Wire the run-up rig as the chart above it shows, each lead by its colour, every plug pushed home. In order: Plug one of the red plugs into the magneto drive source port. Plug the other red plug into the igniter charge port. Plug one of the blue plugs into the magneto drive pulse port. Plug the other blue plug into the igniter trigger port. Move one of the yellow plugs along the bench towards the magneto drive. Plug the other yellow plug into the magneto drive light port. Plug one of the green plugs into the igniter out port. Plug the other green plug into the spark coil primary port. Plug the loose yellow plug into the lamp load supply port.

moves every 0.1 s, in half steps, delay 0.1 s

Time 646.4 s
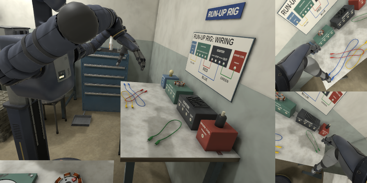C522 R495542433500600500600500491096t515488623i521606624m504606625r487607622l472604602e465501354 L487543551500600500400500509096t515512623i521394624m504394625r487393622l472396602e409548574

hold
B500500503
B502500511
B504500522
L499500503 B505500533
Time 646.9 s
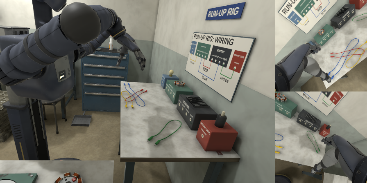C522 R496541435500600500600500493096t515488623i521606624m504606625r487607622l472604602e466501355 L485542552500600500400500507096t515512623i521394624m504394625r487393622l472396602e407548574

R501500504 B507500543
B508500552
B509501560
L498500501 B510501567
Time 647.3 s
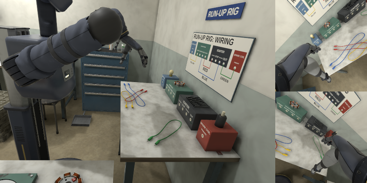C522 R498542451500600500600500507096t515488623i521606624m504606625r487607622l472604602e479501366 L471543566500600500400500493096t515512623i521394624m504394625r487393622l472396602e393548576

B512501571
R499500503 B512501574
B512501577
L498500501 B512501578
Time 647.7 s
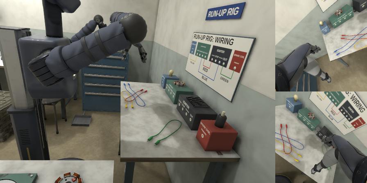C522 R498542476500600500596500529096t515488623i521606624m504606625r487607622l472604602e497501388 L446543582500600500404500471096t515512623i521394624m504394625r487393622l472396602e368548574

B512501577
B512501574
B512501569
B510501564
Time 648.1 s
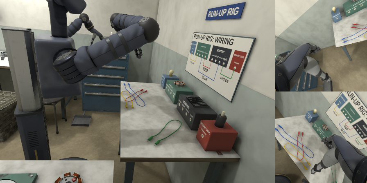C522 R490542504500600500585500553096t515488623i521606624m504606625r487607622l472604602e513501423 L412543593500600500415500447096t515512623i521394624m504394625r487393622l472396602e336548564

R501500497 B509501557
L501498497 B508500549
B506500540
B505500531
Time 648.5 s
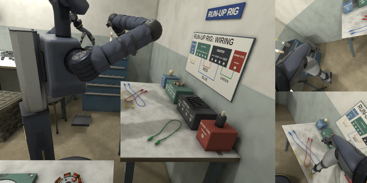C522 R482542518500600500577500564096t515488623i521606624m504606625r487607622l472604602e516501438 L393543595500600500423500436096t515512623i521394624m504394625r487393622l472396602e323548556

B503500520
R503500497 L502500499 B501500509
L504500499
hold
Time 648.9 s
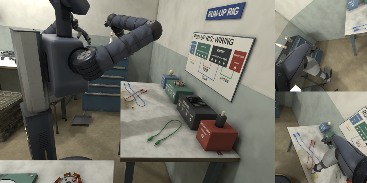C522 R479542522500600500573500568096t515488623i521606624m504606625r487607622l472604602e518501447 L386543595500600500427500432096t515512623i521394624m504394625r487393622l472396602e317548552

hold
L500500500
hold
hold
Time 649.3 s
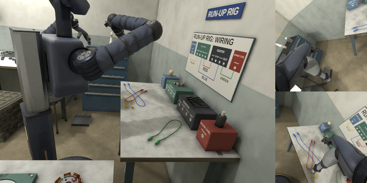C522 R480542522500600500573500568096t515488623i521606624m504606625r487607622l472604602e518501447 L387543595500600500427500432096t515512623i521394624m504394625r487393622l472396602e317548552

hold
hold
R501500502500498500500
R498498507502496499500
R497498514506492500500
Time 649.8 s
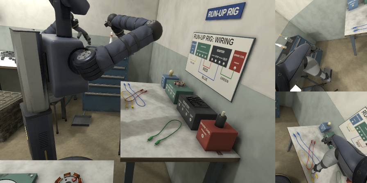C522 R480542522500600500573500569096t515488623i521606624m504606625r487607622l472604602e518501447 L387543595500600500427500432096t515512623i521394624m504394625r487393622l472396602e317548552

R496496519509488501500e502500495
R496496523508484499500e502498495
R496492527512480498500e503502497
R493492533514478497500e505504496
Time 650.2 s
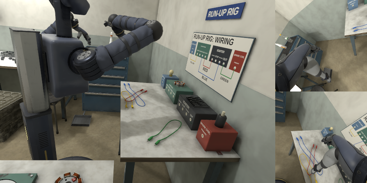C522 R479541527500600506565495576096t515488623i521606624m504606625r487607622l472604602e518501446 L387543595500600500427500432096t515512623i521394624m504394625r487393622l472396602e317548552

R491488538517474495500e504502494
R490484540519470495500e506504493
R488480541520466492500e507504491
R486478542523462489500e507506491
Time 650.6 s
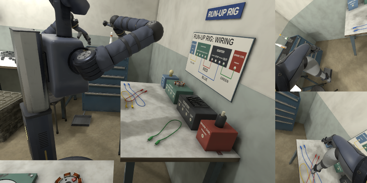C522 R477538536502598519547482586096t515488623i521606624m504606625r487607622l472604602e519502445 L387543595500600500427500432096t515512623i521394624m504394625r487393622l472396602e317548552

R484472543526460485500e507506491
R484468541529458480500e509506490
R483464539533454474500e509506490
R479460534535452469500e510506487
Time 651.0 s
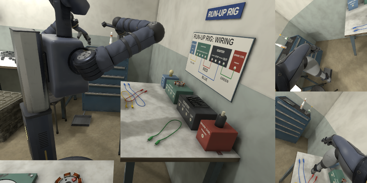C522 R473531547505592540514460590096t515488623i521606624m504606625r487607622l472604602e520502444 L387543595500600500427500432096t515512623i521394624m504394625r487393622l472396602e317548552

R479454528537450464500e509508486
R480450521543448455500e512508482
R480446510547448445500e513508478
R478444498551448433500e514508475
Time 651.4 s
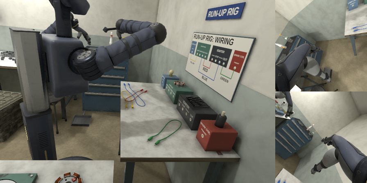C522 R469519553511572568465439571096t515488623i521606624m504606625r487607622l472604602e522503441 L387543595500600500427500432096t515512623i521394624m504394625r487393622l472396602e317548552

R477446485557448420500e513506472
R476450473561450410500
R478462459563452402500
R479476450563456398500
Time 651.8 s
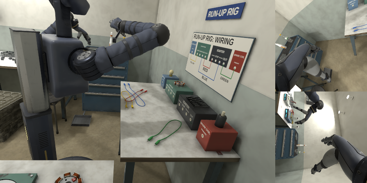C522 R464506550512527596411460522096t515488623i521606624m504606625r487607622l472604602e525504435 L387543595500600500427500432096t515512623i521394624m504394625r487393622l472396602e317548552

R480492443562458394500
R483510440559460393500
R489528440556460395500
R498544439552458396500
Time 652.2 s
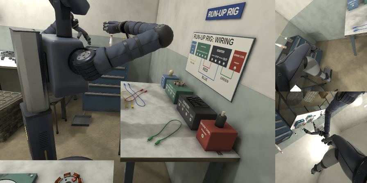C522 R458506536476479595413547489096t515488623i521606624m504606625r487607622l472604602e527505423 L387543595500600500427500432096t515512623i521394624m504394625r487393622l472396602e317548552

R508558439547458396500
R522568440541458396500e506506461
R535576441535458398500e507510463
R551582444528460401500e504506462
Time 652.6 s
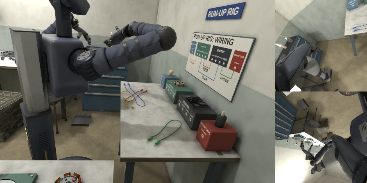C522 R461521521432488572477597495096t515488623i521606624m504606625r487607622l472604602e529507414 L387543595500600500427500432096t515512623i521394624m504394625r487393622l472396602e317548552

R565582447520460402500e501504465
R577576449513462407500e500504466
R588570451506464412500e500504466
R596562450499466415500e499504470
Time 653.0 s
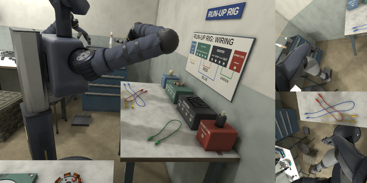C522 R477540509421535551546588510096t515488623i521606624m504606625r487607622l472604602e529509406 L387543595500600500427500432096t515512623i521394624m504394625r487393622l472396602e317548552

R601550450495470420500e500508472
R601540450491474426500e498506473
R598530449485478433500e497504475
R594520450482482438500e498504477
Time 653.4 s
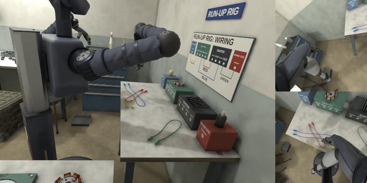C522 R498550498441573534581556518096t515488623i521606624m504606625r487607622l472604602e529510401 L387543595500600500427500432096t515512623i521394624m504394625r487393622l472396602e317548552

R589510452481486445500e498504479
R581504454481490452500e499506481
R571500455481492458500e498506484
R561496459482494464500e499506486
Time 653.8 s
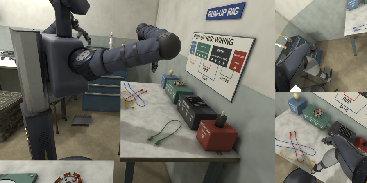C522 R518553487473595517595524522096t515488623i521606624m504606625r487607622l472604602e529512396 L387543595500600500427500432096t515512623i521394624m504394625r487393622l472396602e317548552

R552492463483498468500e498502488
R541492469485498474500e498502490
R533492474488498481500e499504492
R524494480490500487500
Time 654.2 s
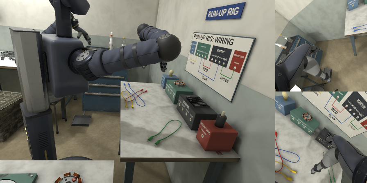C522 R530552478494600504597505523096t515488623i521606624m504606625r487607622l472604602e528513393 L387543595500600500427500432096t515512623i521394624m504394625r487393622l472396602e317548552

R516496485492500490500
R508498493
R501500497499500498500
R500500500
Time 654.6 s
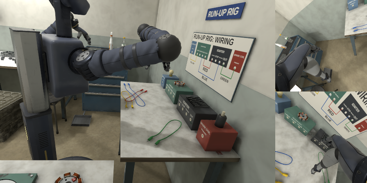C522 R533551475500600500597500522096t515488623i521606624m504606625r487607622l472604602e528513392 L387543595500600500427500432096t515512623i521394624m504394625r487393622l472396602e317548552

hold
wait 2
Ri499500500m500490500r500497501
Ri497500500m500465493r500476499l501488505
Ri495500500m501446471r501442481l504457504
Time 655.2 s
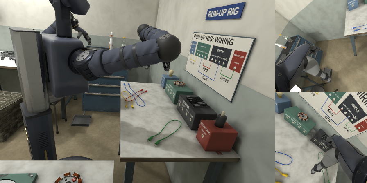C522 R533551475500600500597500522096t515488623i521606624m504604625r487606622l472604602e528513392 L387543595500600500427500432096t515512623i521394624m504394625r487393622l472396602e317548552

Ri495500500m502453457r502442455l507438480
Rm502476463r502465452l505453456
Rm501493482r501491470l502481458
Rm500498493l501499480
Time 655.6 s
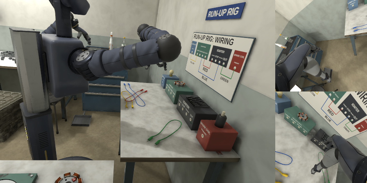C522 R533551475500600500597500522072t515488623i515605624m506545584r489540580l478540583e528513392 L387543595500600500427500432096t515512623i521394624m504394625r487393622l472396602e317548552

Rm500500495l500501493
Rr501500498l500501497
R498506507502502499500t500506502i500488502r500501496
R494522528504508500500t500512501i500482498l501500499
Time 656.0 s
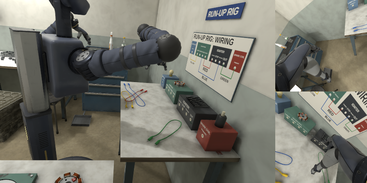C522 R533551475500600500597500522072t515488623i515605624m506544575r490539570l478539561e528513392 L387543595500600500427500432096t515512623i521394624m504394625r487393622l472396602e317548552

R487538550506514500500t500511501i500485496
R483548567508518499500t500510499i500488486r500500499
R482554574512520498500t500509494i501489485
R482556574512522498500t500511487i502490489
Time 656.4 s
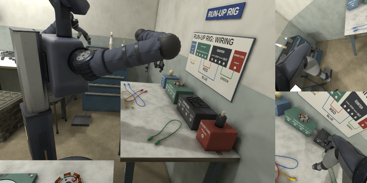C522 R531558485501600505599499513048t515501624i515584618m506544574r490540566l479539560e530512403 L387543595500600500427500432096t515512623i521394624m504394625r487393622l472396602e317548552

R482558574512522498500t501511484i502490496
R480558576512522498500t500511488i501489500
R480558576512522498500t501511494i500495500
R480556576511522496500t501510498i500496500
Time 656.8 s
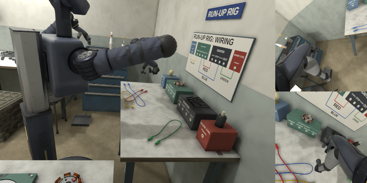C522 R527571503504599513600497496026t516516608i517569608m506544574r490540566l479539560e531515424 L387543595500600500427500432096t515512623i521394624m504394625r487393622l472396602e317548552

R480556576513522495500t500504499i500498499
R480558574513522495500t500503499i501492497m500500498r500500498l500500499
R480558574511522496500t500499500i500499500m500501500r501500500l501500500
R479556577510522494500t501503500m500500501r500500501l500500501
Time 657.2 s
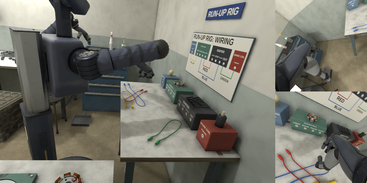C522 R522586522511597521597494476013t517525606i518563606m506544573r490540565l479539559e526524451 L387543595500600500427500432096t515512623i521394624m504394625r487393622l472396602e317548552

R479556577510522494500t500505499i500498499m500499500r500501500l500500499
R480558574510522494500t500501500i500501500m500500501r499500500l499500500
R482558569510520494500t500501501l501500500
R485556560509518495500t500500501l500500501
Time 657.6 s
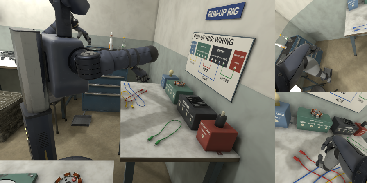C522 R519597537518595525592493461010t517528606i518563607m506543574r490540566l478539559e518532465 L387543595500600500427500432096t515512623i521394624m504394625r487393622l472396602e317548552

R488552546507514495500e458554546
R493546526505508496500r501500500e473556525
R497536510e491546505
R500518500l501500500
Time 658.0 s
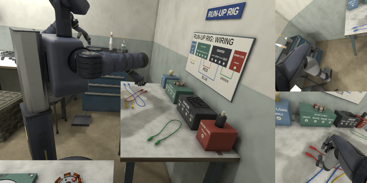C522 R516608548524593527587491451011t517528607i518565607m506544575r490540566l478539560e508544476 L387543595500600500427500432096t515512623i521394624m504394625r487393622l472396602e317548552

hold
hold
R500500500
R502504506
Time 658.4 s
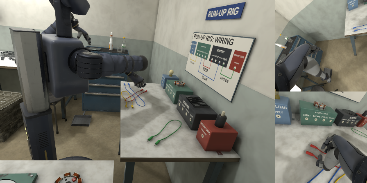C522 R516611548525593527587491451011t517528607i518565607m506544575r491540566l479539560e508547476 L387543595500600500427500432096t515512623i521394624m504394625r487393622l472396602e317548552

R508516516500502500500e487526510
R514526525500506500500e477544513
R515530526500506500500e471548518
R512530525499504498500e470540512
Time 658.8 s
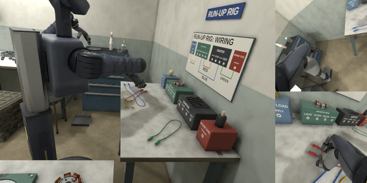C522 R518614551525593527586491449011t517528607i518565607m506544575r491540566l479539560e505552477 L387543595500600500427500432096t515512623i521394624m504394625r487393622l472396602e317548552

R508530516e476538509
R505526507e486532501
R503520501502500499500
R500516500
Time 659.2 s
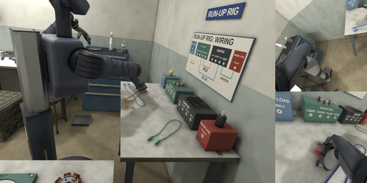C522 R520620555526593525585491448011t517528607i518565607m506544575r491540566l479539560e500560480 L387543595500600500427500432096t515512623i521394624m504394625r487393622l472396602e317548552

R500510500
hold
hold
R502506499
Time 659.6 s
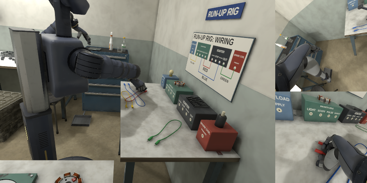C522 R520622555527593526585490448011t517528607i518565607m506544575r491540566l479539560e499561480 L386543595500600500427500432096t515512623i521394624m504394625r487393622l472396602e317548552

Ri499501501
hold
hold
Rt500505500i500496501
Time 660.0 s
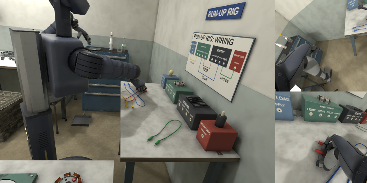C522 R520622555527593526585490448011t517528607i518565607m506544575r491540566l479539560e499561480 L386543595500600500427500432096t515512623i521394624m504394625r487393622l472396602e317548552

hold
Ri501495500
Ri501495500
Rt500501500i500495500
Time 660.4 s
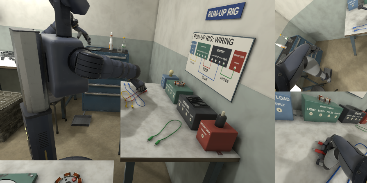C522 R520622555527593526585490448004t517533607i518561608m506544575r491540566l479539560e499561480 L387543595500600500427500432096t515512623i521394624m504394625r487393622l472396602e317548552

Rt500501500i500495500
Rt500499500i500499500
Rt501503498i501496498m500500498r500500499l500500499
Rt501508496i502492495m500500497r500500497l500500497
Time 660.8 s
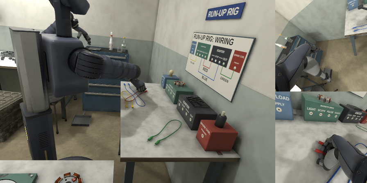C522 R520622555526593526585491448002t517533606i518557608m506544575r491540566l479539560e500561480 L387543595500600500427500432096t515512623i521394624m504394625r487393622l472396602e317548552

Rt501511494i502490493m500500497
R500498500t501507497i501493496m500500497r500500497l501500497
R500490500t500503499i500497498m500500497r499500497
R500480500m500500497l501501498
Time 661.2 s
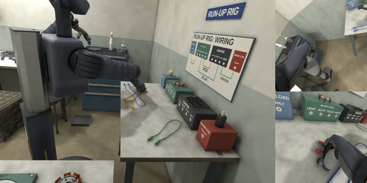C522 R520623555526593526585491448000t518535605i519556607m506544571r491540563l479539557e500561480 L387543595500600500427500432096t515512623i521394624m504394625r487393622l472396602e317548552

R500472500m500500497r500500497l500500498
R500466500t500505498i501494498m500500497l500500498
R500462500m500500497r500501497l500500498
R502468499
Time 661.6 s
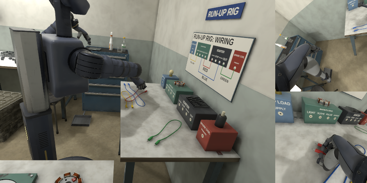C522 R520617555526593526585491448000t517535606i519556608m506544567r490540560l479539554e501558479 L387543595500600500427500432096t515512623i521394624m504394625r487393622l472396602e317548552

R500484500m500500497r500501498l500501498
hold
hold
R509480490501506504500m500501499r499501499l500501499
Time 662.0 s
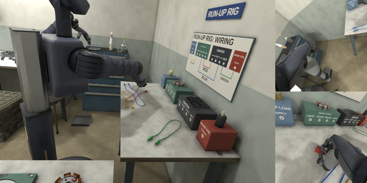C522 R520613555526593526585491448000t517535606i519556608m507544564r490541557l478540552e502556479 L387543595500600500427500432096t515512623i521394624m504394625r487393622l472396602e317548552

R520462479503512507500
R528458472504516509500t501506497i501494496r500502499
R532466466506520510500t501505498i501494497
R536478460507524512500e535478474
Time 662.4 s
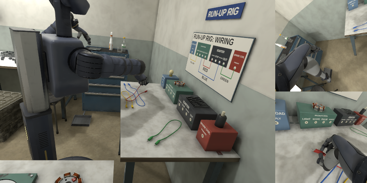C522 R523606551524593526581496441001t517535606i519556608m507545563r490542556l478541551e506553476 L387543595500600500427500432096t515512623i521394624m504394625r487393622l472396602e317548552

R536490454507528512500
R537498451510530513500t500506497i501494496
R539502451511530513500i501495497r499500500e537498462
R538502449511530513500e538488455
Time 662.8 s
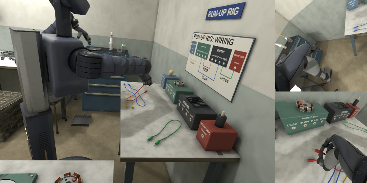C522 R531603542521594528567507426001t517534606i519556608m507545563r490543556l478541551e514550469 L387543595500600500427500432096t515512623i521394624m504394625r487393622l472396602e317548552

R536502449513530512500e536492456
R536502449513530510500i501494496e534490455
R536504449513528510500t501505498i501494497e534490448
R537502451514528509500t501506497i501494496e532500445
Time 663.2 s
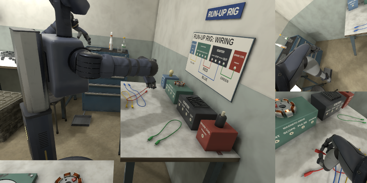C522 R540604530520592533545521413001t517535606i519556608m507545563r490543556l478541551e524548456 L387543595500600500427500432096t515512623i521394624m504394625r487393622l472396602e317548552

R537502451516530509500t501505498i501495497e529506448
R536504449516530507500
R536504449515530505500
R535506456514526503500
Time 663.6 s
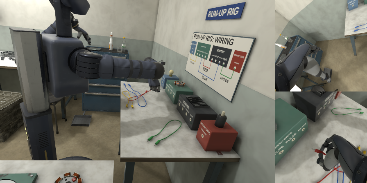C522 R547605520522589539526533409001t518535606i519556608m507545563r490543556l478541551e529549447 L387543595500600500427500432096t515512623i521394624m504394625r487393622l472396602e317548552

R534508465512522504500
R534512478508514503500
R532516490504508500500
R532518498
